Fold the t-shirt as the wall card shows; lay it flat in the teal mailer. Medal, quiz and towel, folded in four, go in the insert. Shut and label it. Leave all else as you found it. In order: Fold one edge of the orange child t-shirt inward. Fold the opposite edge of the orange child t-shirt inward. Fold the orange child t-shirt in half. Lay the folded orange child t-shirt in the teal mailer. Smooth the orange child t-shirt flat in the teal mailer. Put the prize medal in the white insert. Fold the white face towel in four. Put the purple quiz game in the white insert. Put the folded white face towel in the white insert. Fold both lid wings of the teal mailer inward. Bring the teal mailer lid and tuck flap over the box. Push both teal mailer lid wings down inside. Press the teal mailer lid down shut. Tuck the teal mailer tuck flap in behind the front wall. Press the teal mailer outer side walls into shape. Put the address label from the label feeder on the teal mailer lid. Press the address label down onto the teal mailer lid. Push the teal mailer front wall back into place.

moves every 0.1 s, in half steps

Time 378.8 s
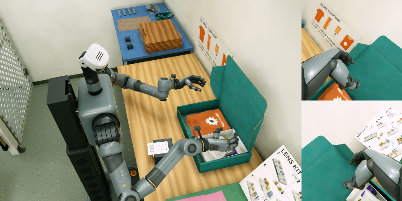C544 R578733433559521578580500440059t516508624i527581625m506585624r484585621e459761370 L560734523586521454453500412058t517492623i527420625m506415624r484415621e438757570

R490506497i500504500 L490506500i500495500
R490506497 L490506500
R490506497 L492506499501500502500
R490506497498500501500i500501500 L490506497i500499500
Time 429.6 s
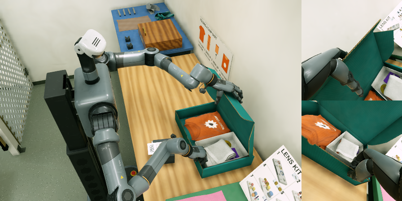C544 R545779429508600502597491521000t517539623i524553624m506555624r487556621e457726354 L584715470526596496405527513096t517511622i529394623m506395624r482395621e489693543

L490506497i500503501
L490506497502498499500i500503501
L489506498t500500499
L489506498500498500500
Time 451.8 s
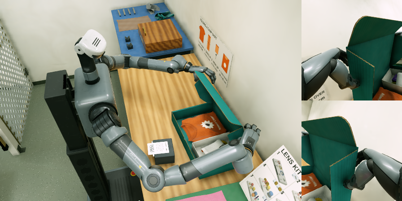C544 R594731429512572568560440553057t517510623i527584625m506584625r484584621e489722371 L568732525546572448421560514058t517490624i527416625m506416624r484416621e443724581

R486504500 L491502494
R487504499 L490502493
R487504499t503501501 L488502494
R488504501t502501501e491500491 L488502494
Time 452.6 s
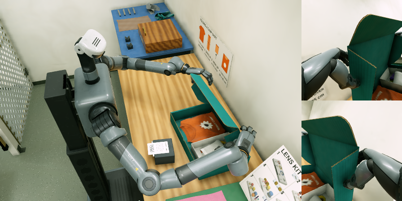C544 R590733428512572568560440553058t517509624i527584625m506584625r484584621e485723367 L564734524546572448421560514057t518490623i527416625m506416624r484416621e439727581

R487506499 L491504494
R487506499 L491504494t502499501
R490504500 L490504493
R490506500 L488504494t502499501
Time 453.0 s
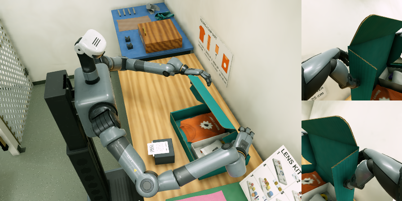C544 R588735428512572568560440553058t517509624i527584625m506584625r484584621e483724366 L562735523546572448421560514058t517490624i527416625m506416624r484416621e438728581

R489506498 L489506495t503499500
R487504499t502502500 L491506494t503500500
R489504498 L491506494
R489506498 L489508495
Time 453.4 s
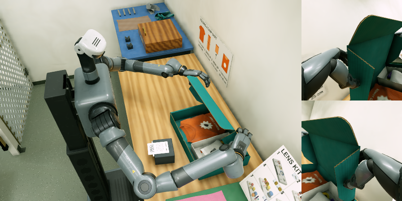C544 R586736427512572568560440553057t517510624i527584625m506584625r484584621e481725365 L560736522546572448421560514058t517490624i527416625m506416624r484416621e436729581

R490506500 L489508495
R490506500 L491506494
R490508497t502500499 L492506496t502500500
R490508497 L490506497
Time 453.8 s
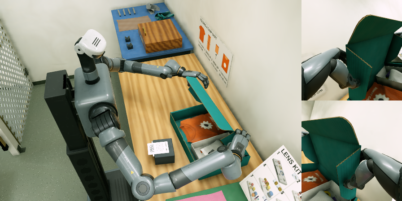C544 R584737427512572568560440553057t517510623i527584625m506584625r484584621e479726364 L558738522546572448421560514058t517490624i527416625m506416624r484416621e434731580

R490508500 L489506495
R490508500 L489506495
R489508498 L490508497
R489506498t501500501 L492508496
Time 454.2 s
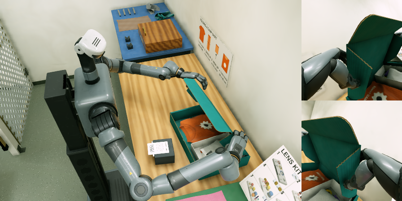C544 R582739426512572568560440553058t517510623i527585625m506584625r484584621e477726363 L556739521546572448421560513058t517491624i527416625m506416624r484416621e432732580

R492508499 L492508496t501500500
R492508499i500498500 L492508496
R492508499 L492508496
R494506499
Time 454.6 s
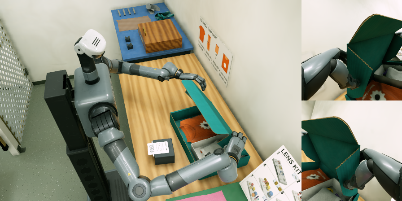C544 R580740426512572568560440553059t517509624i527585625m506584625r484584621e475727363 L555741520546572448421560513059t517491624i527416625m506416624r484416621e430733580

hold
R498502501
Ri500498500
L499500498
R498504501501498502500t502501500 L496502498t501499500
R499506498i500497500 L493506497502498499500
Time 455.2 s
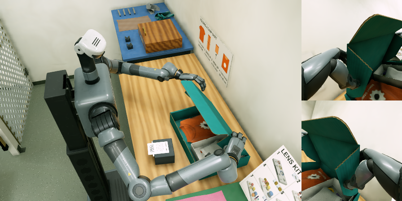C544 R580741426511572569559440554059t517509624i527584625m506584625r484584621e475727363 L554741520546572448421560513059t517491624i527416625m506416624r484416621e430733580

R499508498500498500500 L490508497502496499500
R499508498 L490508497
R498508497500498500500 L492508499500498500500
R497510495 L493508500
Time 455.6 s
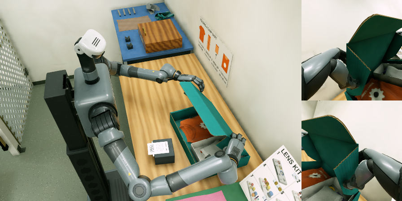C544 R579742425510572569559440555058t518509624i527584625m506584625r484584621e476728364 L552743520547572450421560513058t517490623i527416625m506416624r484416621e427736578

R497510495t500502500 L493510500
R497510495 L493508500
R497510495 L494508499t502500500
R497510495t500502501 L494510499
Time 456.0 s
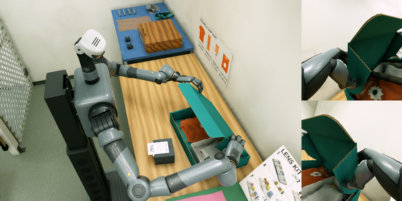C544 R579744424510572569558440555058t518509624i527584625m506584625r484584621e475729363 L551745520547572450421560513058t517490623i527416625m506416624r484416621e426737578

R497512495 L494510499
R497512495t500502500 L494510499
R495510496t500501500 L494510499
R495510496 L494510499
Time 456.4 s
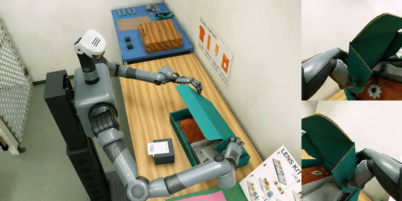C544 R578746423510572569559440555058t517510624i527584625m506584625r484584621e474730363 L549747520547572450421560512058t517490623i527416625m506416624r484416621e424737578

R495510496t500501500 L494510499
R494512499e494498495 L496510498
R494512499i500497501 L495510496
R494512499 L495510496
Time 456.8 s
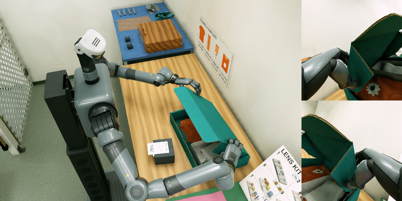C544 R577749422510572569559440554058t516509624i527584625m506584625r484584621e472730363 L548749520547573450421560513059t517491623i527416625m506416624r484416621e423738577

R496512501 L496510498
R496510501i500499500r500498500 L496510498
R494512499t501505500i500498500m500498500r500495500 L496512498
R496512501t501510499i500496499m500497499 L496512498
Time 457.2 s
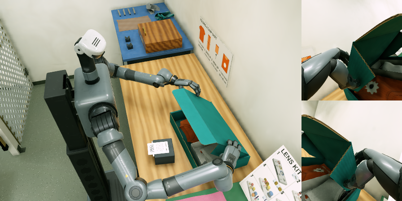C544 R575751422510572569559440554057t516510624i527585625m506583625r484581621e471731363 L547752520547572450421560513059t517491623i527416625m506416624r484416621e421739577

R496512501t501511499i500494499m500497499 L496512498
R497512500t501507500i500495500 L496512498
R497512500i500495500m500497500r500496500 L498510497
R497512500t501502500i500496500 L499510498t501499501
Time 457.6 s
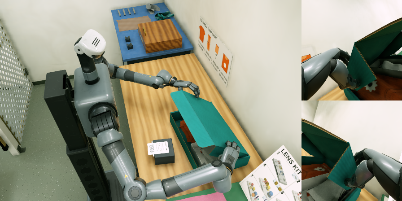C544 R575753422510572569558440554050t516515624i527583625m506580624r485578621e470732363 L546754519547573450421560513059t517491623i527416625m506416624r484416621e420739576

R497514500t501500500i500497500m500498501 L499510498
R497514500t501499500i500498500m500499501 L497512500
R497514500i500499500 L499512498
R497514500t501499500 L499512498
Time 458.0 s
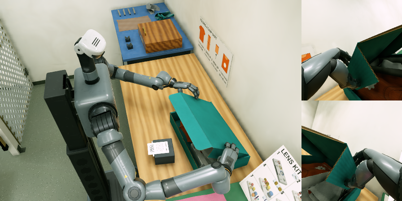C544 R574755422510572569558440554052t516513624i527583625m506581625r485576621e470732363 L545756519547573450421560513060t517492624i527416625m506416624r484416621e420740576

R497514500m500499500 L499512498
R497516500 L499512498t500498499
R498516501 L499510498t500497499
R498514501 L499510498
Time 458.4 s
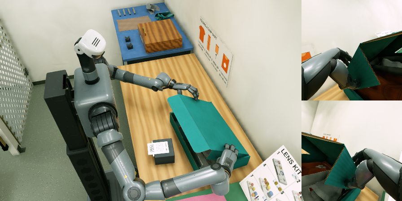C544 R573757422510572569558440554053t516512624i527583625m506581625r485576621e469733364 L545758519547573450421560513060t517492623i527416625m506416624r484416621e419740575

R496516501t501500500 L499512498
R496516501 L499512498t501497500
R498516501 L499510498
R498516501r500500501 L499510498
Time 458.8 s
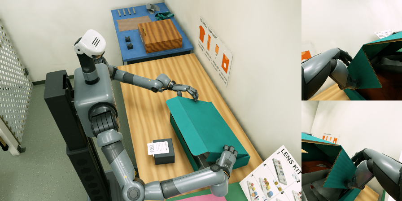C544 R573760421511572569558439554055t515511623i527582625m506581625r485577621e468734364 L544761519547573450421560513059t516491623i527416625m506416624r484416621e418741575

R498516501 L500512500t502496500
R498516501 L500512500
R500518503r500499499 L500512500t502496501
R498518504 L502512499
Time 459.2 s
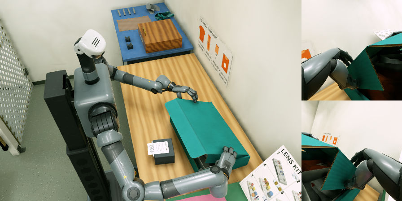C544 R573762421511572569558439554055t515510623i527582625m506581625r485578621e468735365 L544763519547572450421560513059t517491623i527416625m506416624r484416621e418741574

Rr500499500
R500508503m500499500r500500501 L502502499
hold
hold
R498506501497498502500 L500500503t502496500
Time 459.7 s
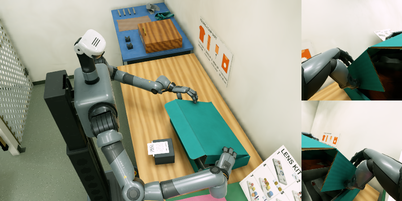C544 R572763421511572569558439554056t515510623i527582625m506582625r485579622e468736365 L544764519547573450421560513059t517491624i527416625m506416624r484416621e418741574

R500504500493498505500 L499498508
R499502498490498507500 L498496514
R499500498486498508500 L494492516
R499498498481496508500 L489482523t500499499
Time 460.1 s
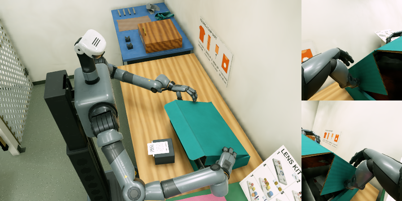C544 R572763421508577564559445559056t515510623i527582625m506582625r485580622e469733363 L543763521547572450421560513056t518488624i527416625m506416624r484416621e417739577

R500496500479496508500 L485472523t499502500
R500494500479496508500r500499499e516464481 L481462518t499503500
R501494502481496508500 L479456508500498500500
R501494502483498507500t500498500i500502500m500501500r500505499 L475448496502496499500t499501500
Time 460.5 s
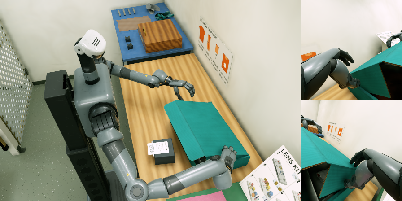C544 R572762420501586552559458568054t517512624i527582625m506582625r485579621e473726360 L539755525548572450421560512058t517490624i527416625m506416624r484416621e412735580

R500496500485498506500m500502500 L468440483505492497500t499501500r500499500
R500496500486496505500 L464434477509488496500
R501496502486498505500 L460434472513484494500t500501500i500499500m500499500
R501496502489498505500 L464440469513484494500
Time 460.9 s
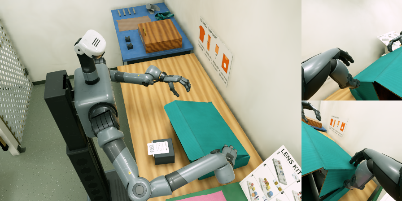C544 R572761420497591542560468573058t516510624i527584625m506585625r484584621e475722359 L531742521554574459422562509059t517491624i527416625m506416624r484415621e405744571

R500496500492498503500 L469448466511484495500
L476462463511484495500
Rm500499499 L482472461510486493500
Rm500499500 L488478452508488494500
